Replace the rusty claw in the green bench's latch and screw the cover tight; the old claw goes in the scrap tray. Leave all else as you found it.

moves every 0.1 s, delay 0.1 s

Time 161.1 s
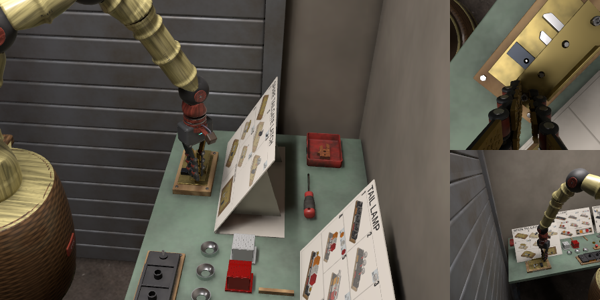C537 R477753563500600500585501553008e424598533

R499498499500556499500
R499498499501556499500
R499498498501557500500
R499498498500557500500
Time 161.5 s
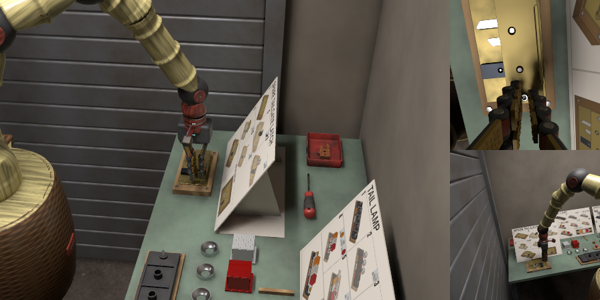C537 R477753563500600500593500464008e424598533

R499498499500556500500
R499498499500556500508
R499498499501556500500
R499498499501552499500
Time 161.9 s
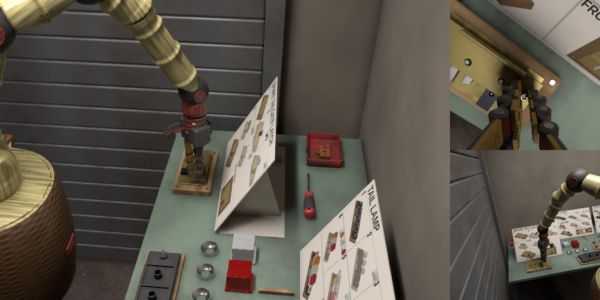C537 R477753563500600499546500411008e424598533

R499497499500534499500
R499497499500509500500
R499497499500479500500
R499498499500456500500
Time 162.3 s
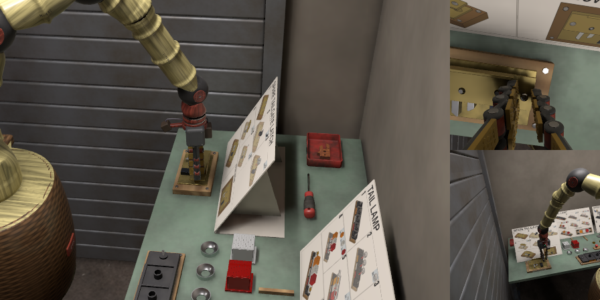C537 R477753563500600500513500401016e424598533

R499498500500446500500
R499498500500444500500
R500498499500443500500
R499499499500443500500
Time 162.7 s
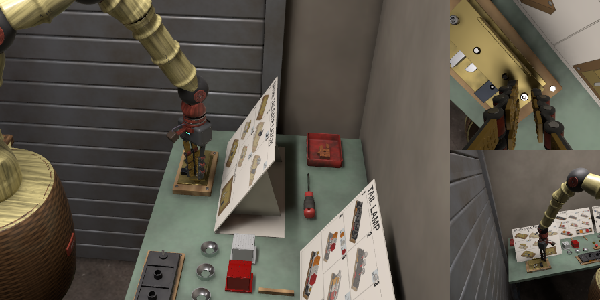C537 R477753563500600500579500439016e423598533

R499499500500444500500
R499499500499444500500
R499498500499444500500
R499498500500444500500
